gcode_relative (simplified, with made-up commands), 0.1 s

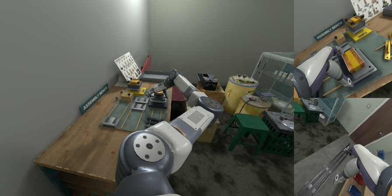R 624 1 275, 0 0 -100, 100 0 0, 96, tips 15 -12 123, 21 106 124, 4 106 125, -13 107 122, -28 104 102. L 239 851 100, 4 21 -98, 92 -40 -5, 96, tips 16 15 122, 23 -125 114, 3 -104 127, -14 -116 118, -38 -124 85. Base. Head 83 31. Camera 61 89 557, 10 85 -52, 99 -12 0

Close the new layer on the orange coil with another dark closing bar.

T2 G91 G1 X0.3 Y0.7 Z-2.5 A-0.2 B0.3 C0.2 S96.0
